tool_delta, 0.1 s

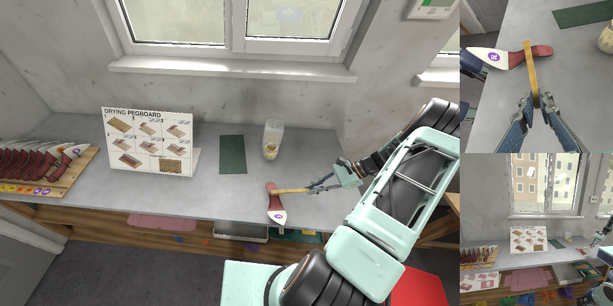R 348 709 416, -68 73 1, -7 -8 99, 13. Base. Head 6 49. Camera 762, 0 75 66, 100 0 0

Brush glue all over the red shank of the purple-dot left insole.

R502531508521498518496 B500500500 E499500
